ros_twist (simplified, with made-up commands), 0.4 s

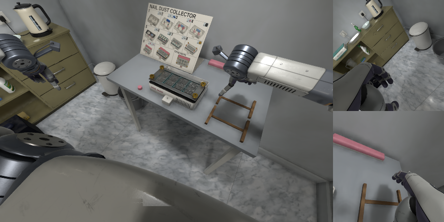R 621 -82 111, 8 2 -100, 82 -57 6, 96, tips 15 -29 113, 21 122 114, 4 122 115, -12 123 111, -29 119 90. L 321 648 126, 0 -1 -100, -38 -92 1, 38, tips 15 -21 124, 24 -73 126, 6 -73 125, -10 -40 66, -22 -39 60. Base. Head 23 54. Camera 117 29 520, 54 23 -81, 39 -92 0

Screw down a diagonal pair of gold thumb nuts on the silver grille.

right_twist: {linear: {x: 0.000, y: 0.000, z: 0.000}, angular: {x: 0.00, y: 0.00, z: 0.00}}
right_gripper: {position: 0.096}
right_thumb: {thumb_x: 0.000, thumb_y: 0.000, thumb_z: 0.000}
right_index: {index_x: 0.000, index_y: 0.000, index_z: 0.000}
right_middle: {middle_x: 0.000, middle_y: 0.000, middle_z: 0.000}
right_ring: {ring_x: 0.000, ring_y: 0.000, ring_z: 0.000}
right_little: {little_x: 0.000, little_y: 0.000, little_z: 0.000}
left_twist: {linear: {x: 0.000, y: 0.000, z: 0.000}, angular: {x: 0.00, y: 0.00, z: 0.00}}
left_gripper: {position: 0.038}
left_thumb: {thumb_x: 0.000, thumb_y: 0.000, thumb_z: 0.000}
left_index: {index_x: 0.000, index_y: 0.000, index_z: 0.000}
left_middle: {middle_x: 0.000, middle_y: 0.000, middle_z: 0.000}
left_ring: {ring_x: 0.000, ring_y: 0.000, ring_z: 0.000}
left_little: {little_x: 0.000, little_y: 0.000, little_z: 0.000}
cmd_vel: {linear: {x: 0.000, y: 0.000}, angular: {z: 0.271}}
head: {pan: 0.00, tilt: 0.00}
